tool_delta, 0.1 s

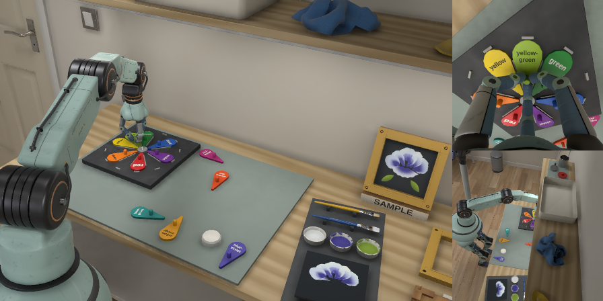R -307 861 1433, -5 100 3, 100 5 1, 8, tips 0 -13 145, 9 6 145, -10 6 145. Base. Camera 912, 1 54 84, 100 -1 0

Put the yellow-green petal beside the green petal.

R500500498500500500499t500498500i501501500m499501500 B500500500
